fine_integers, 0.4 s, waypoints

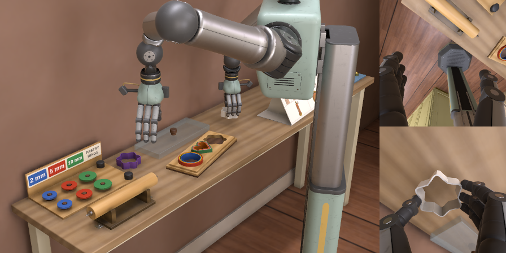R 286 -574 889, 0 1 -100, -43 90 0, 63, tips 0 -46 145, 23 38 146, 0 35 146, -23 38 147. L 430 224 1163, 0 0 -100, 0 -100 0, 126, tips 0 76 145, 23 -74 147, 0 -74 147, -23 -74 147. Base. Camera 29 1677 1879, 17 -89 -43, -98 -19 0
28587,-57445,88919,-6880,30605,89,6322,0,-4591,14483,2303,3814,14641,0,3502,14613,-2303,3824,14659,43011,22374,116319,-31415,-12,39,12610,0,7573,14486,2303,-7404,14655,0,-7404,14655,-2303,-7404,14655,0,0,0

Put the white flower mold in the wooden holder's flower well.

30056,-45274,90211,-13670,28224,101,4840,0,-3523,14407,2303,3039,14558,0,3059,14556,-2303,3119,14591,43042,22413,116298,-31430,-14,40,12610,0,7573,14486,2303,-7405,14655,0,-7404,14655,-2303,-7405,14655,0,-2,2
